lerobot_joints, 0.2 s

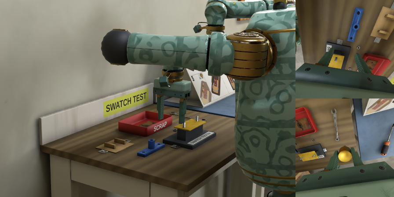R joints 122 64 -105 121 -113 110 -160, 406 -287 1062, 1 1 -100, 0 -100 -1, 37. L joints 100 25 -100 119 116 -97 34, 375 60 953, 1 0 -100, 100 0 1, 66. Torso joints 322. Base. Camera -387 1345 1387, 54 -81 -24, -83 -56 1
{"right_j1.pos": 121.6, "right_j2.pos": 64.2, "right_j3.pos": -104.8, "right_j4.pos": 121.2, "right_j5.pos": -113.1, "right_j6.pos": 109.6, "right_j7.pos": -159.6, "right_grip.pos": 34, "left_j1.pos": 100.0, "left_j2.pos": 24.8, "left_j3.pos": -100.2, "left_j4.pos": 118.8, "left_j5.pos": 116.4, "left_j6.pos": -97.0, "left_j7.pos": 33.7, "left_grip.pos": 60, "t1.pos": 322.5, "forward.pos": 0.0, "left.pos": 0.0, "turn_left.pos": 0.0}

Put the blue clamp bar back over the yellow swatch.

{"right_j1.pos": 121.7, "right_j2.pos": 64.1, "right_j3.pos": -104.8, "right_j4.pos": 121.1, "right_j5.pos": -113.0, "right_j6.pos": 109.8, "right_j7.pos": -159.7, "right_grip.pos": 29, "left_j1.pos": 97.6, "left_j2.pos": 33.9, "left_j3.pos": -100.8, "left_j4.pos": 120.8, "left_j5.pos": 113.5, "left_j6.pos": -97.0, "left_j7.pos": 27.0, "left_grip.pos": 60, "t1.pos": 322.3, "forward.pos": -0.1, "left.pos": 0.0, "turn_left.pos": 0.0}
